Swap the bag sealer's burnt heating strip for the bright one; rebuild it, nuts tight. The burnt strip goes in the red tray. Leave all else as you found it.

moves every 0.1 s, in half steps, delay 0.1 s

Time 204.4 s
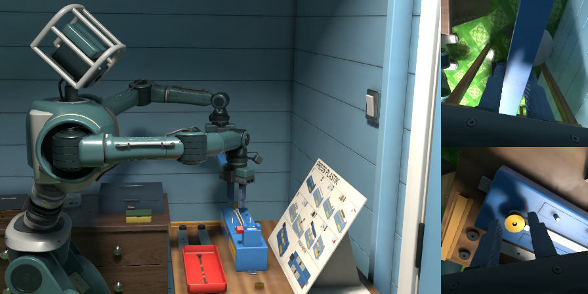C512 R513650709499600500574500433033e480587642 L501631798500600499599500510025e427571807

R500500500500382500500
R500500500500380502500
R500498500500382502500
R500498500500382500500
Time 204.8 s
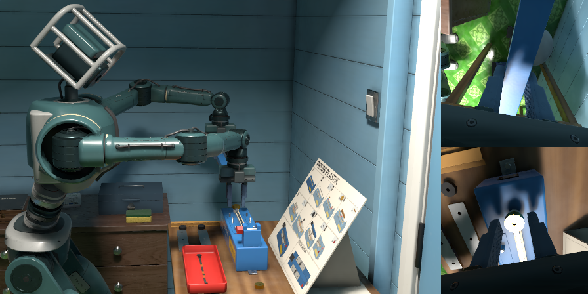C512 R513650709499600500599501516033e480587642 L501631798500600499599500510025e427571807

R500500500500380500500
R500500500500380500500
R500500500500382500500
R500500500500382500500
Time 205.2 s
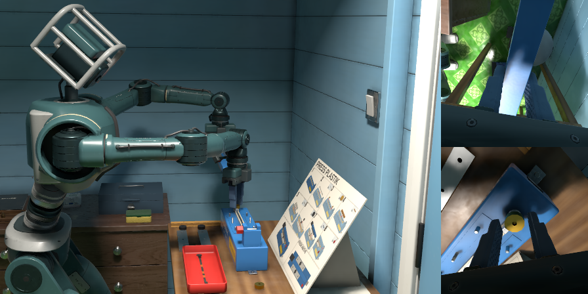C512 R513650709499600500539501592033e480588642 L501631798500600499599500510025e427571807

R500500500500382502500
R500500500500380502500
R500500500500396500467
R500500500500478500500
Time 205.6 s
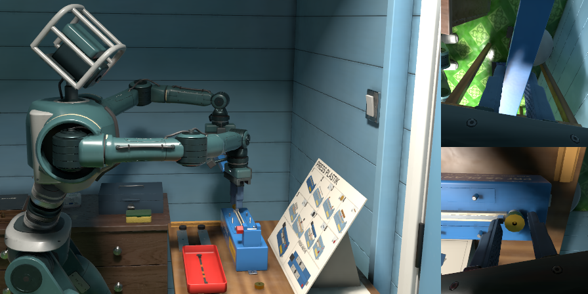C512 R513650709499600500454500589033e480588642 L501631798500600499599500510025e427571807

R500498500500570500500
R500498500500612500500
R500498500500618498500
R500498500500618498500
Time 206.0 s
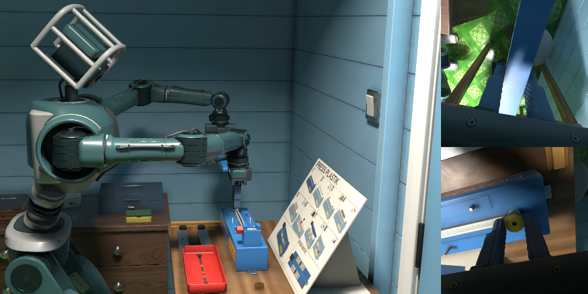C512 R513650709498600500490500600024e480588642 L501631798500600499599500510025e427571807

R500498500500620500500
R500498500500620500500
R500498500500618500500
R500498500500620500500
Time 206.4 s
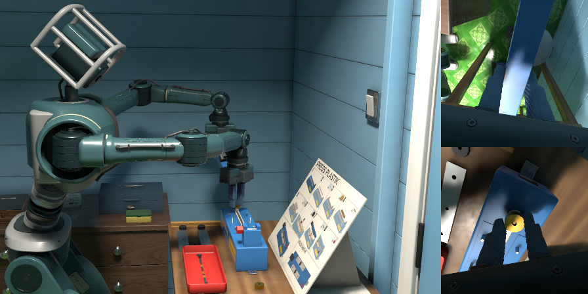C512 R513650709499600500571501571024e480588642 L501631798500600500599500510025e427571807

R500498500500618500500
R500498500500620500500e500490500
R500498500500620500500
R500498500500620500500
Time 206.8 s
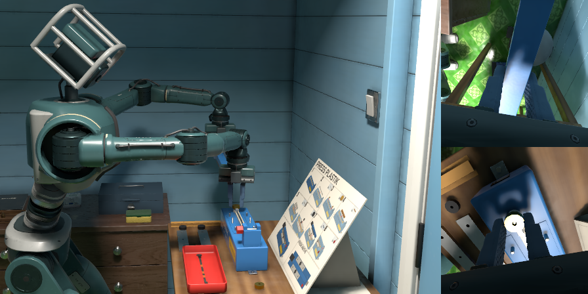C512 R513650709499600500599501489024e480587642 L501631798500600499599500510025e427571807

R500498500500618500500
R500498500500618500500
R500498500500618500500
R500498500500620500500
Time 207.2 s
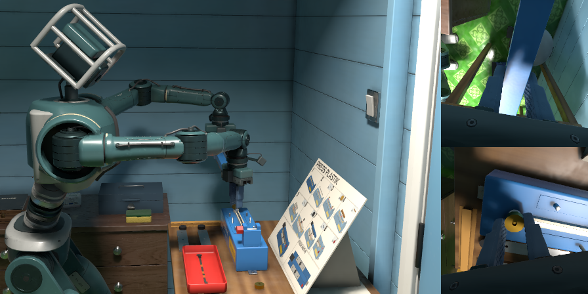C512 R513650709499600500544501410024e480586642 L501631798500600499599500510025e427571807

R500498500500620500500
R500498500500618500500
R500498500498618500500
R500498500498620500500
